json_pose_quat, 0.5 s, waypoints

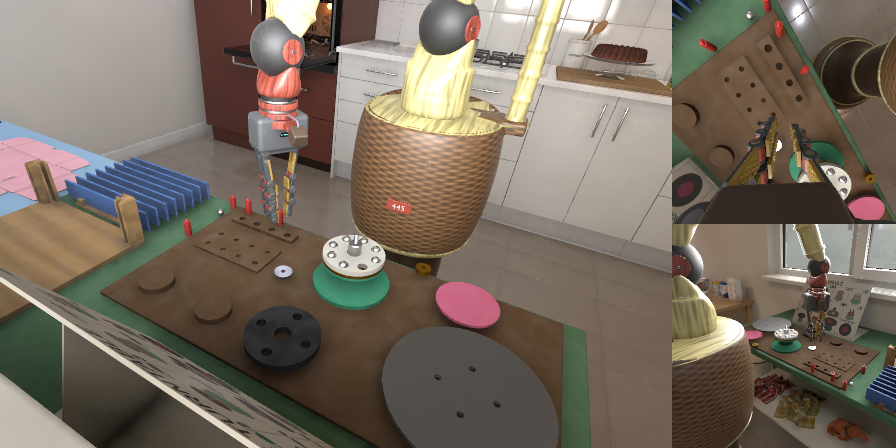R 457 -169 115, 1 1 -100, -84 55 0, 21. Camera 998 178 483, -78 -33 -53, -43 90 7
{"arm": {"position": [0.457, -0.169, 0.115], "rotation": [0.004, -0.477, 0.879, 0.003], "gripper": 0.021}}

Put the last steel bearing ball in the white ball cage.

{"arm": {"position": [0.398, -0.359, 0.057], "rotation": [0.000, -0.344, 0.939, -0.002]}}
